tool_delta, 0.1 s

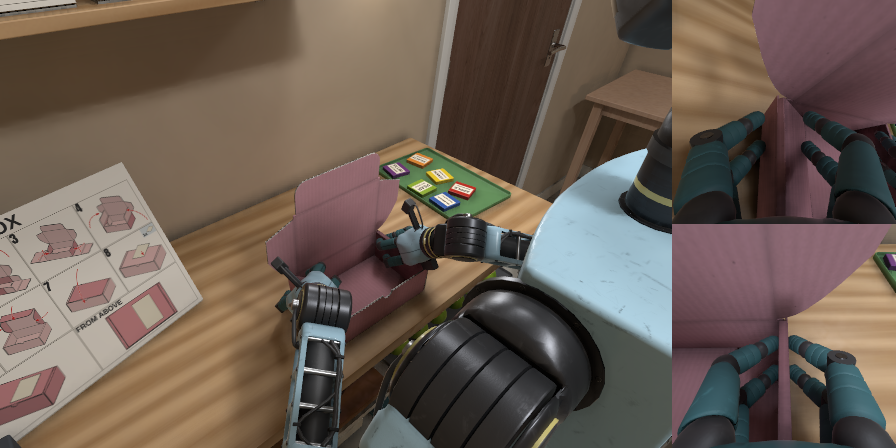R 117 611 709, -49 62 62, 78 0 63, 5, tips 19 -11 130, 19 10 131, -19 10 131, -19 -10 131. L -51 603 572, -17 63 76, 70 -46 54, 39, tips 19 27 131, 19 -28 131, -19 -29 132, -19 27 131. Base. Camera 659, 0 61 79, 100 -1 0

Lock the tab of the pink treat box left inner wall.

R500500500500500500495t500507497i500488495m500488495r500512495 L499500501501500501498t500497500i500502500m500502500r500499500 B500500500
